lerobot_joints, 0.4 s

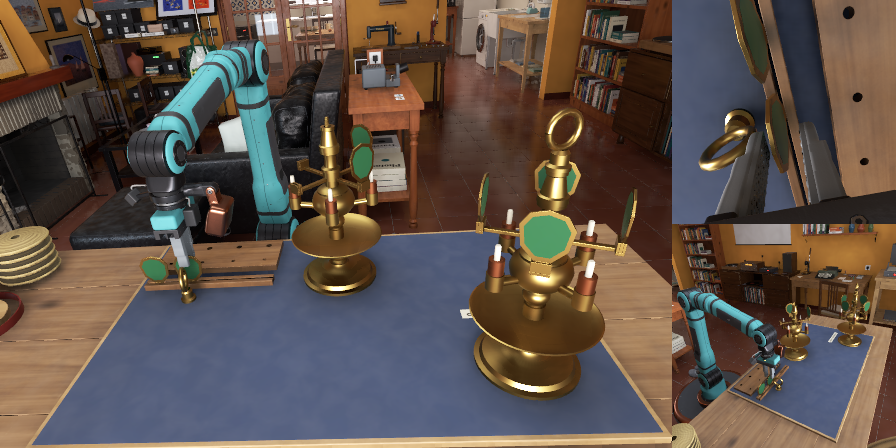R joints -9 0 102 0 77 -96, 650 88 936, 0 0 -100, -97 -26 0, 24. Base. Camera 1294 641 1405, -83 -29 -47, -28 96 -8
{"j1.pos": -8.5, "j2.pos": 0.2, "j3.pos": 102.1, "j4.pos": -0.2, "j5.pos": 77.5, "j6.pos": -96.2, "grip.pos": 22, "forward.pos": 0.0, "left.pos": 0.0, "turn_left.pos": 0.0}

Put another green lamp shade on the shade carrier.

{"j1.pos": -8.5, "j2.pos": 0.3, "j3.pos": 102.6, "j4.pos": -0.2, "j5.pos": 76.8, "j6.pos": -96.2, "grip.pos": 22, "forward.pos": 0.0, "left.pos": -0.1, "turn_left.pos": 0.0}
